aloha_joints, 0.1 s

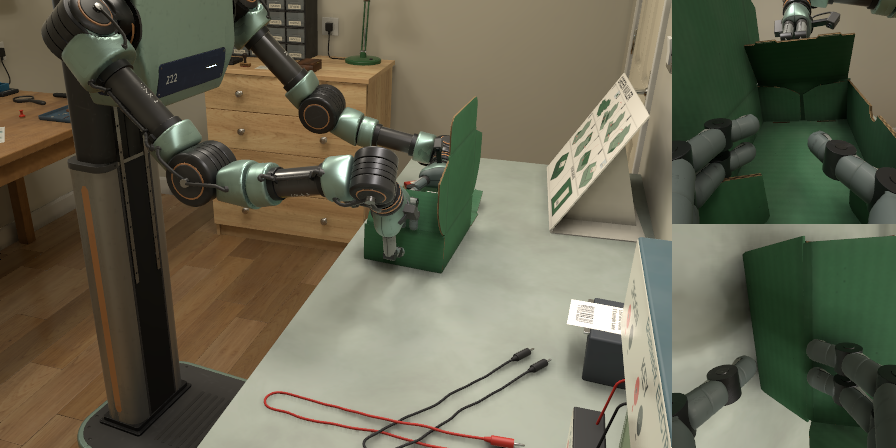R joints 40 0 63 44 -100 -81, 615 -75 78, 0 69 -72, 0 72 69, 37, tips 0 -29 145, 12 25 145, -12 25 145. L joints 34 12 45 95 -89 -20, 609 129 78, 16 -98 -9, -98 -14 -16, 37, tips 0 27 145, 12 -26 146, -12 -29 147. Torso joints 732. Base. Camera 963 -1149 601, -37 83 -41, 91 41 0
[0.591, 0.216, 0.781, 1.662, -1.550, -0.343, 0.29, 0.000, 0.027, 0.145, 0.012, -0.026, 0.146, -0.012, -0.029, 0.147, 0.701, -0.002, 1.102, 0.774, -1.740, -1.409, 0.29, 0.000, -0.029, 0.145, 0.012, 0.025, 0.145, -0.012, 0.025, 0.145, 0.732, 0.000, 0.000, 0.000]

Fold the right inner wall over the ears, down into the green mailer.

[0.596, 0.212, 0.751, 1.664, -1.553, -0.355, 0.29, 0.000, 0.027, 0.145, 0.012, -0.026, 0.146, -0.012, -0.026, 0.147, 0.721, -0.074, 1.117, 0.560, -1.770, -1.393, 0.25, 0.000, -0.022, 0.144, 0.012, 0.023, 0.145, -0.012, 0.023, 0.145, 0.732, 0.000, 0.000, 0.000]
